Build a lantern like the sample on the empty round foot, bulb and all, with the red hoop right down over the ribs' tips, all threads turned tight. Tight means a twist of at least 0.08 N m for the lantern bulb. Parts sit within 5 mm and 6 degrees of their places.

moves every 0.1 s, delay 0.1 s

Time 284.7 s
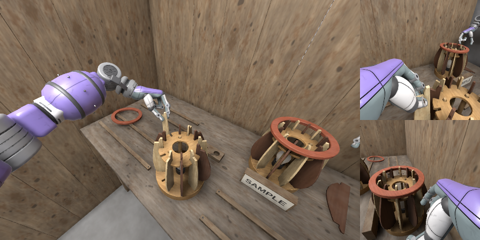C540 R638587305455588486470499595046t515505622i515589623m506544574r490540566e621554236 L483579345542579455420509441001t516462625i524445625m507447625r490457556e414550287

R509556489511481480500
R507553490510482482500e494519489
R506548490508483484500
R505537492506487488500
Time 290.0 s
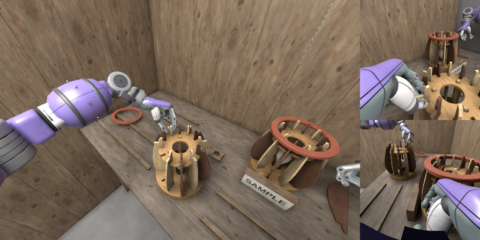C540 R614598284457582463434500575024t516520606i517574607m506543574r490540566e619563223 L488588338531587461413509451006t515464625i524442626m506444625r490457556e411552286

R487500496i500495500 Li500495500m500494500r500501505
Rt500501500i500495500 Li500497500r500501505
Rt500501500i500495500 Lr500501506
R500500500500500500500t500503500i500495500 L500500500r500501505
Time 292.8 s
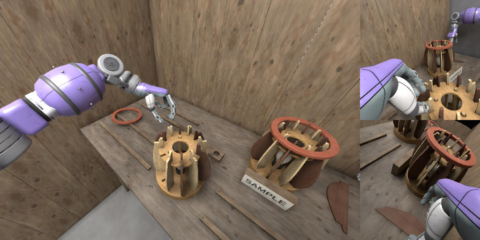C540 R648605293511598484423519561045t514506622i515588623m506543574r490540566e623550230 L486575339531588465410515458020t515471625i524436626m506436625r490460566e411548286

R497544512512507508500
R496533509509505508500
R497521505505503505500
R499510503502502502500
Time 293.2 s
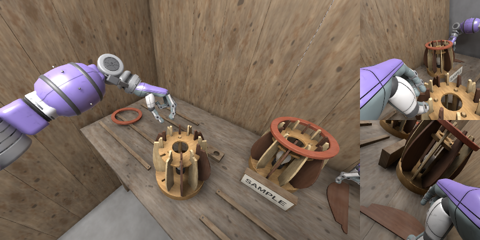C540 R647622298501600499427502569045t515506621i515589623m506543574r490540566e619561232 L486575339531588465410515458020t515471625i524436626m506436625r490460566e411548286

Rt499500500
hold
hold
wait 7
R499509500
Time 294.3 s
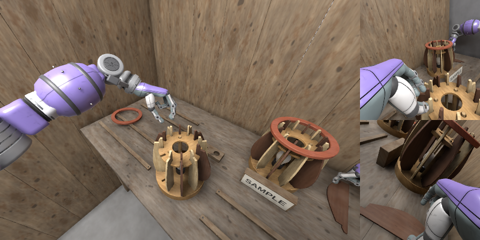C540 R647623299500600499428501570045t515506622i515589623m506543574r490540566e618563232 L486575339531588465410515458020t515471625i524436626m506436625r490460566e411548286

R499518500501500500500
R499523500501501500500
R500523500
R500520500
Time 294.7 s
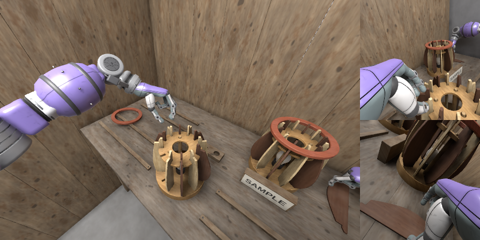C540 R647629299500600500429500570045t515506622i515589623m506543574r490540566e617566234 L486575339531588465410515458020t515471625i524436626m506436625r490460566e411548286

R500515500
R500513500
R500512500t500501498i500497496
R500509500t501505492i500495493
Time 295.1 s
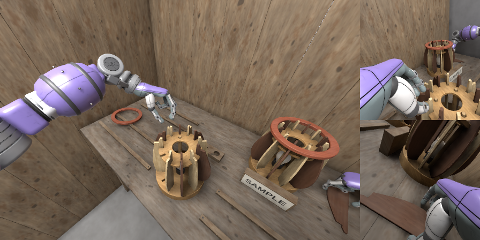C540 R647637299500600500429500570045t515506622i515589623m506543574r490540566e615569238 L486575339531588465410515458020t515471625i524436626m506436625r490460566e411548286

R500509499t500506491i500495492
R499509500t500506492i500496493
R499507500t501506492i501495492
R500505499t500502498i501494494
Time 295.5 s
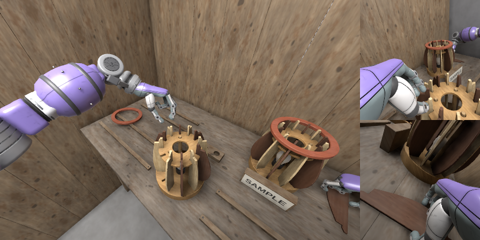C540 R647640299500600501429500570037t515511613i515583614m506543574r490540566e614570240 L486575339531588465410515458020t515471625i524436626m506436625r490460566e411548286

Rt500503501i500497502
Rt500504502i500495504m500500498r500501498
Rm500500497r500500497
Rm500500497r500500497
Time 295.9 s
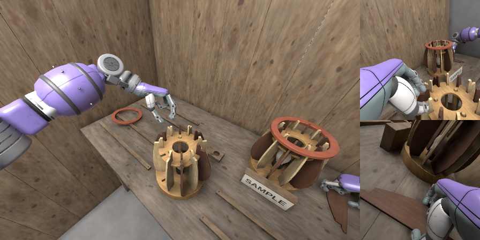C540 R647640299500600501429500570035t515513611i515581612m506543574r490540566e614570240 L486575339531588465410515458020t515471625i524436626m506436625r490460566e411548286

Rm500500497r500500497
hold
Rm500500497r500501498
hold
hold
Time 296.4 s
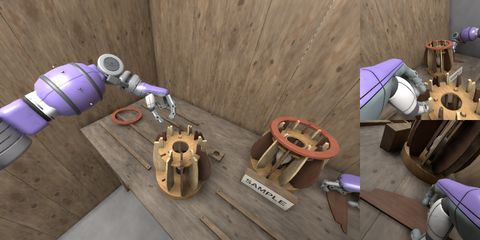C540 R647640299500600501429499570034t515513611i515581613m506544569r490541561e614570240 L486575339531588465410515458020t515471625i524436626m506436625r490460566e411548286

hold
R500503499m500500501
Rr500500501
R500502500
Rm500500501
R501501499
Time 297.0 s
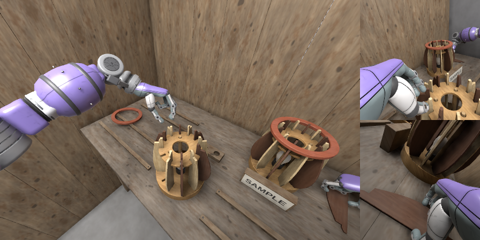C540 R647640299500600501429499570034t515513611i515581613m506543569r490541561e614570240 L486575339531588465410515458020t515471625i524436626m506436625r490460566e411548286

R501498499
R500495500
R500493500
R500492500
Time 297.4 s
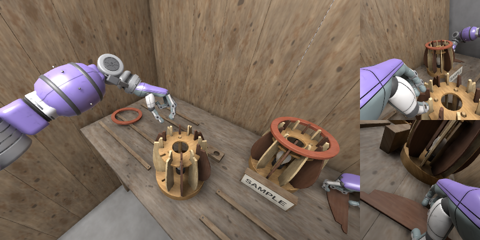C540 R647638299500600500429500570033t515514611i515580613m506543569r490541562e614570239 L486575339531588465410515458020t515471625i524436626m506436625r490460566e411548286

R500492500t500505499i500495499
R500493500t500506499i500494499m500500499
R500495500t500507499r500500499
Ri501492498
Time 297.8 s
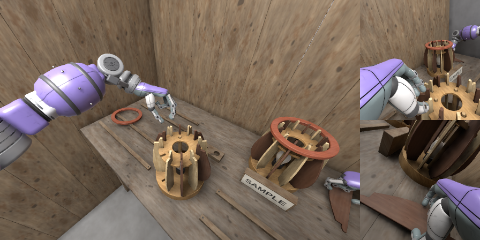C540 R647635299500600500429500570033t515514611i515580613m506543569r490541562e615569237 L486575339531588465410515458020t515471625i524436626m506436625r490460566e411548286

Rt500508498m500500499r500500498
Rt501509498i502491497m500501498
R500499500t501510498i502490497
R500495500
R500490500t500512498i501488498m500500499r500501499
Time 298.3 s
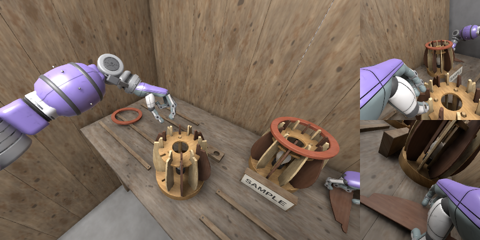C540 R647635299500600500429500570033t516514611i515580613m506544567r490541560e615569236 L486575339531588465410515458020t515471625i524436626m506436625r490460566e411548286

R500488500
R500490500t500513498i501487497m500500498r500501498
R500494500t500514497i502486496
Ri502485496
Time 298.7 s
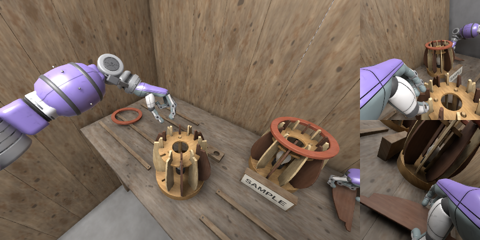C540 R647630299500600500429500570033t515514611i515580613m506544566r490542558e617567234 L486575339531588465410515458020t515471625i524436626m506436625r490460566e411548286

Rt501515497i503484496m500500499
Rt501516496i502483495r500500499
R499498499 L500499499501501500500
R495490495497499501500 L500495495504504499500
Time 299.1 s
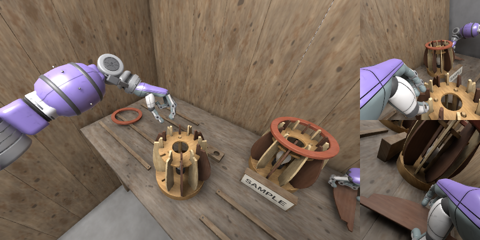C540 R647630299500600500429500570033t515514611i516580613m506544564r490542557e617567234 L486575339531588465410515458020t515471625i524436626m506436625r490460566e411548286

R490481490493498502500m500501499r500501499e508486489 L500489491509509498500
R482483484488496503500 L500484485514513498500
R474489478484495505500 L500480481517516497500e489494494
R471491476482495506500 L502480479518518496500
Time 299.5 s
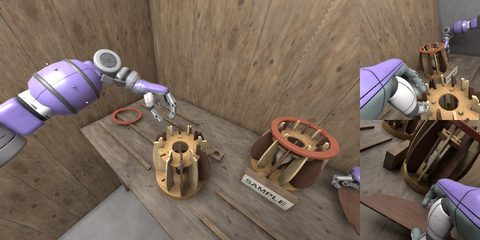C540 R642624294498599490426505567034t515514611i515580613m506545563r490543556e619562230 L486571335529592473406521472020t515471625i524436626m506436625r490460566e408547285

R470490476481495506500 L504480478518520494500
R470489477482496506500 L506482478517520493500
R469487479483498507500 L507484477516519492500
R468485481483499507500 L508486475515520491500
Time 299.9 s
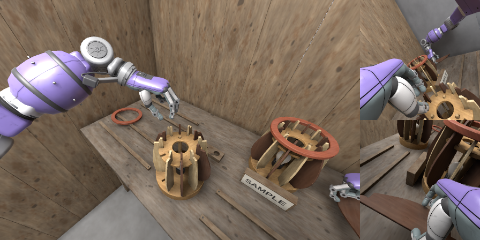C540 R629619283492592463421516559034t515514611i515580613m506545563r490543556e621559226 L488562326532594491406532508020t515471625i524436626m506436625r490460566e405547283

R466483482483499507500 L510486474515521490500
R466482485484500507500 L512489475514520489500e501507499
R466480488484502507500 L514490474513519488500
R466480491485503506500e503489499 L514492475513519488500
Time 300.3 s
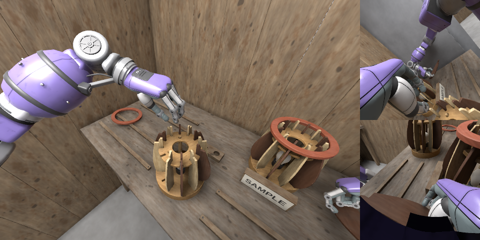C540 R614612274484579441418523553034t515514611i515580613m506545563r490543556e621557224 L493556315544590501419540544020t515471625i524436626m506436625r490460566e405550282

R465480494486503506500e505482503 L515493474513519487500
R465480496487503506500e503487503 L516494474513519486500
R464479499488504505500e502492504 L516495474514519485500
R464480501489504503500 L516496475514517486500
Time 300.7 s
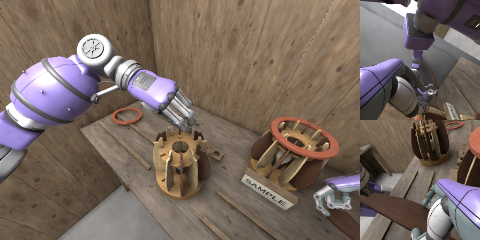C540 R598602270475563426418527551034t515514611i515580613m506545563r490543556e623552225 L500552304562578503444541572020t515471625i524436626m506436625r490460566e408555282

R463479502489504503500 L517497474514517486500
R464479503490504502500 L517497475515517485500
R464480503490503502500 L517498476515517485500
R463479504490503501500 L517499475515517486500e518511504
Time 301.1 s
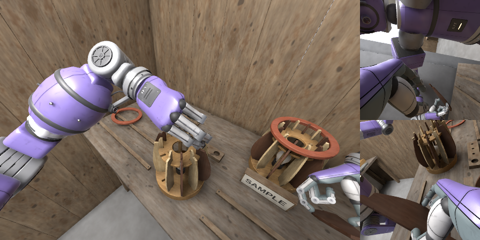C540 R582592270469549418420533550034t515514611i515580613m506545563r490543556e623548228 L508550293578562501474532591020t515471625i524436626m506436625r490460566e414562283

R464479504491503500500 L516499477516516486500e517509504
R464478504492502500500e499457524 L516499477517517486500e519509504
R464478503493502499500e496462524 L515499477517517487500
R464477501493502499500t499516497i503482495e494471519 L515499478517516488500
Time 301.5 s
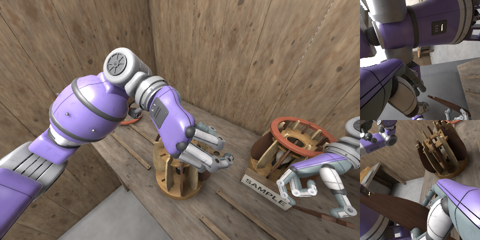C540 R566582271467537413421540547034t515514611i515580613m506545563r490543556e624533237 L516549282589545492504510599020t515471625i524436626m506436625r490460566e422567285

R467476500494501499500 L514500478518515488500
R474480499496501499500 L513499479518515488500
R480485499497501499500 L512498482517514489500
R490492499 L510499486513511492500
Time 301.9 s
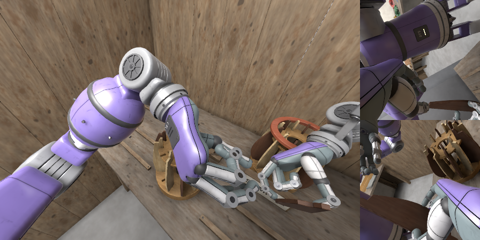C540 R552572271467529410422546543034t514514612i515580613m506545563r490543556e621522244 L522548272593531480527480594020t515471625i524436626m506436625r490460566e431569287

L507500490508507495500
R500500501t502517496 L503500495504503498500
hold
hold
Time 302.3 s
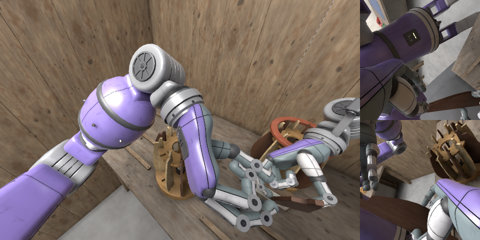C540 R549570271466528410423547543034t513514612i515580613m506545563r490543556e620520246 L525547267593526474535464587020t515471625i524436626m506436625r490460566e436569288

R500500500 L500500501
L502500500
L509501498500501501500
L516503497501501503500
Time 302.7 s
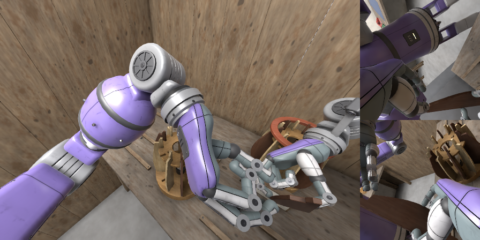C540 R549570271466528410423547543034t514514612i515580613m506545563r490543556e621520245 L526547267593526474535464587020t515471625i524436626m506436625r490460566e437569288

L519504497
L519504497t500496500i500504500m500503500
L517504497t500493500i500506500m500505500e511497503
Rt503517496i502483494 L514504497i500506500e509497502
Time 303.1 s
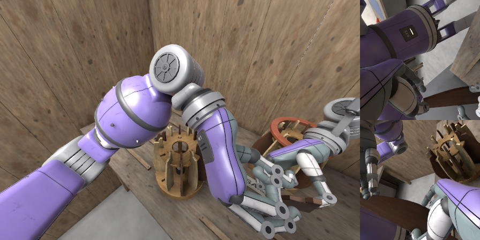C540 R549570271466528410423547543034t514514612i515580613m506545563r490543556e620520245 L533549265592529473537465586019t515470625i524436626m506436625r490460566e443568290

L508502499t500494500i500506500m500505500
L503500500t500494500i500506500m500505500
Lt500494500i500506500m500505500
Lt500499499i499502499m500505500
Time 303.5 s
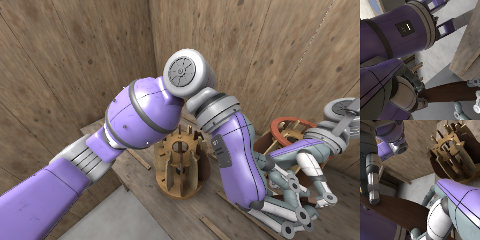C540 R549570271466528410423547543034t515514612i515580613m506545563r490543556e621520245 L537550265592529473537464586005t515463625i524444626m506443625r490460566e446567291

Lt500494498i499504498m500501499
Rt501513498i502487497 Lt501488496i498506498m500503498r500500498
Rt500504499i501496499 Lt501482494i498508498m500504497r500500497
Rt500499501i500501501 Lt501482494i498509497m500506497
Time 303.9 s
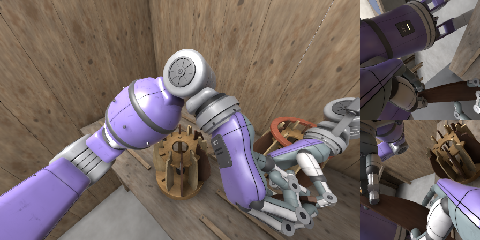C540 R549570271466528410423546543034t516514612i515580613m506545563r490543556e621520245 L537550265592529473537464586002t515462625i524445626m506444625r490460566e446567291

Rt500498503i500502503 Lr500500497
Rt500497504i500502504 Lt501484494m499507497r500500497
Rt500498504i500503505
Rt500496507i500505508m500499502r500499502 Lr500500497
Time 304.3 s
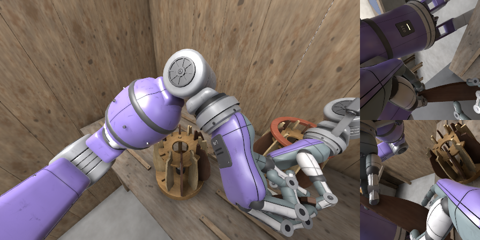C540 R549570271466528410423547543037t516512615i515582616m506545563r490543556e621520245 L537550265592529473537465586001t515461625i524445626m507444625r490460562e446567291

Rt500496507i500505507m500499505r500499505
Ri500503504m500498507r500497507
Ri500501500m500499507r500498507 Lt502484494r500499498
Rt500498501m500500506
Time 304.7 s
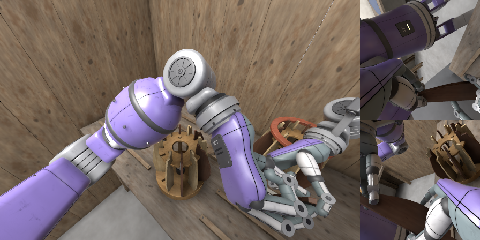C540 R549570271466528410423547543044t515507622i515588624m506544568r490542560e621520245 L537550265592529473537465586001t515461625i524445626m506444625r490460559e446567291

Rr500500503
R501499502i500501500m500500502 Lr500499499
R503497509
R505495516t499499499 L499500500500499501500
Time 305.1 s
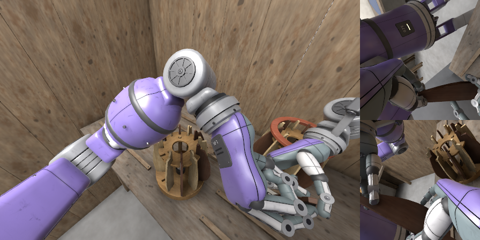C540 R549570271466528410423547543046t515505623i515588623m506544574r490540565e620520246 L537550265592529473537465586001t515461625i524445626m506444625r490458557e446567291

R506495518e495494512 L493499503496496503500r500499499
R506495516t500499500e497500509 L485498506491493505500
R504497509 L478498508487489507500
L472498509484485509500
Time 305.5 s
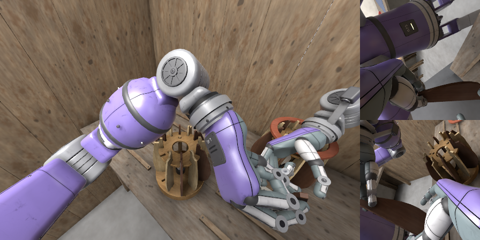C540 R551568278466528410423547543047t515504623i515589623m506543574r490540566e618518250 L534550266592531476533472590001t515461625i524445626m506444625r490457556e442568290

L470497511484484511500
L467499513485483513500
L465500514486483514500
L463502514488483515500e458488487
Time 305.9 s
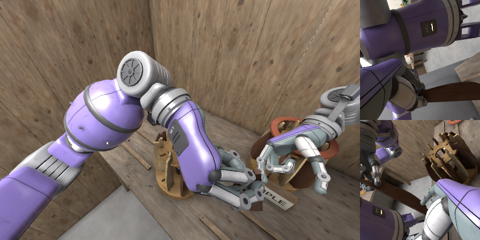C540 R552568279466528410423547543047t515504623i515589623m506543574r490540566e618518251 L521549272590543490512498599001t515461625i524445626m506444625r490457556e427569286

Rt499500500 L459506516490483516500e455485484
L455509518492483515500e455486480
L454514520495484513500e459490475
L454518521498485511500e462491471
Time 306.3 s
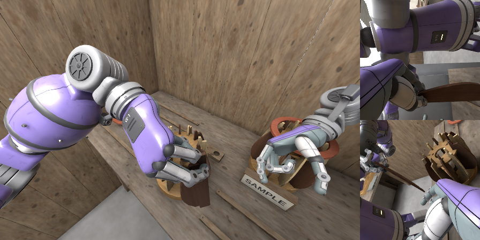C540 R552568279466528410423547543047t515504623i515589623m506543574r490540566e619518250 L502552279579562505484513598001t515461625i524445626m506444625r490457556e407563279

L456522521501488507500e466495467
L456526521503489504500e468499464
L458528522504491499500e472502462
L460530522505492496500
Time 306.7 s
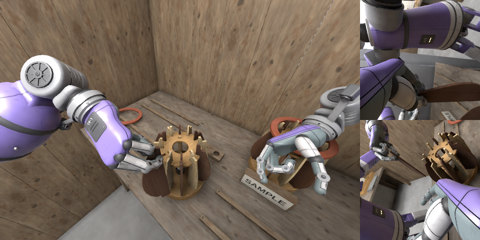C540 R552568279466528410423547543047t514504623i515589623m506543574r490540566e618518251 L482562289569570520463510592001t515461625i524445626m506444625r490457556e392561264

L466529522506494494500
L476528522505496494500
L495521520503497496500
L512515518
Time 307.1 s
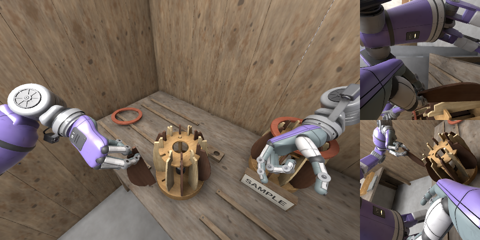C540 R552568279466528410423547543047t514504623i515589623m506543574r490540566e619518251 L468574299572562531456507589001t515461625i524445626m506444625r490457556e385564251

L518510515
L517506511
L510503506
hold
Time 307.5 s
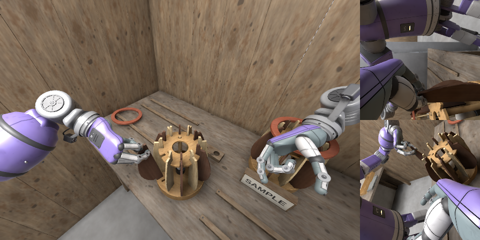C540 R552568279466528410423547543047t514504623i515589623m506543574r490540566e618518250 L473579306573561532455507589001t515461625i524445626m506444625r490457556e390568256

hold
hold
L503502502499498500500
L507504504498497501500
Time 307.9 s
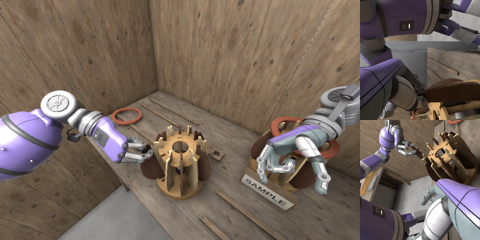C540 R552568279466528410423547543047t514504623i515589623m506543574r490540566e618518251 L474580306572561532454507589001t515461625i524445626m506444625r490457556e391569257

L508505505498497501500
L507504505498497501500
L504505503
L501506501500499500500
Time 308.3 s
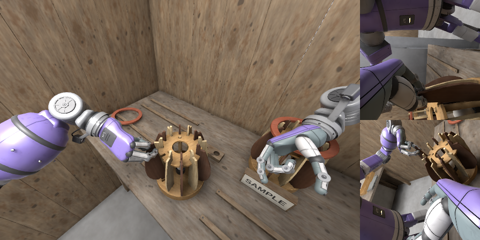C540 R552568279466528410423547543047t514504623i515589623m506543574r490540566e618518250 L477582308570563534450509586001t515461625i524445626m506444625r490457556e392570258

hold
hold
hold
hold
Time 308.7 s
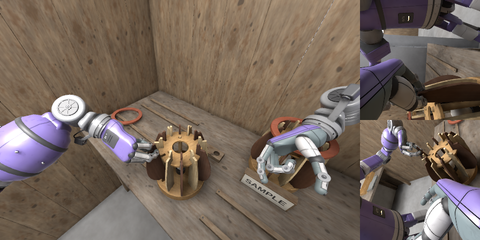C540 R552568279466528410423547543047t514504623i515589623m506543574r490540566e618518250 L478583309570563534450509586001t515461625i524445626m506444625r490457556e393571258

L499501498
L498502497
L498504498
L499505500
L500505501
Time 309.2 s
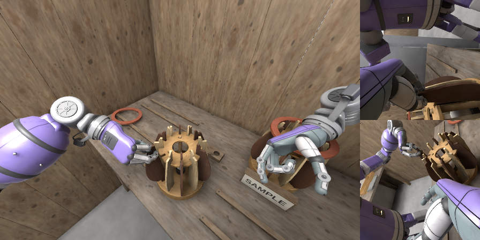C540 R552568279466528410423547543047t514504623i515589623m506543574r490540566e618518251 L477584308570563534450509586001t515461625i524445626m506444625r490457556e392571257

L500505500
hold
hold
hold
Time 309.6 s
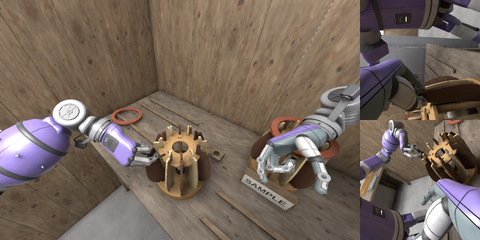C540 R552568279466528410423547543047t514504623i515589623m506543574r490540566e618518250 L477586308570563534450509586001t515461625i524445626m506444625r490457556e392572257

L505500505497501504500
L511500509495503507500e512494523
L513501510495503508500
L511502508496502507500
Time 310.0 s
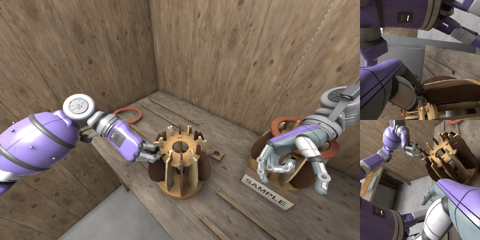C540 R552568279466528410423547543047t514504623i515589623m506543574r490540566e618518250 L480586310566569529451510587001t515461625i524445626m506444625r490457556e395571262

L508504505497501505500
L504506502t502488496i498506498m500506497
L501504501t501496499i499502499m500502499
Lt500501500i500499500m500499500
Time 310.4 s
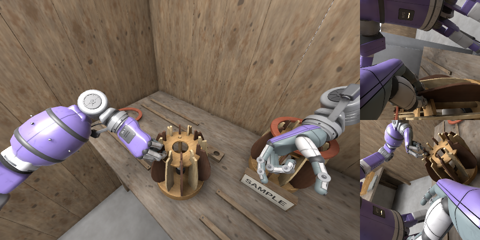C540 R552568279466528410423547543047t514504623i515589623m506543574r490540566e618518251 L483589312562574526452510587001t515461625i524445626m507444625r490457556e400570267

Lt500501500i500499500m500498500
Lt500502500i500498500m500498500
Lt500502500i500498500m500498500
Lt500505500i500494500m500495500r500501502
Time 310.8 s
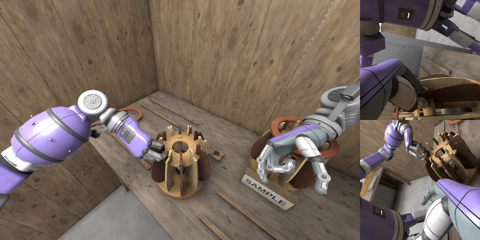C540 R552568279466528410423547543047t514504623i515589623m506543574r490540566e618518250 L483589312562574526452510587006t515463625i524443626m507442625r490457556e400570267

Lt500506500m500495500r500501505
Lt500504499i500496499m500497500r500503506
Lr500502506
Lr500501505
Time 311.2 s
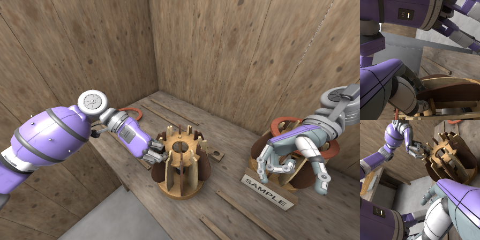C540 R552568279466528410423547543047t514504623i515589623m506543574r490540566e618518250 L482589312562574526452510587016t515469625i524438626m507437625r490459561e400570267

hold
Lr500500502
hold
Lr500500501
L500499499
L499497499
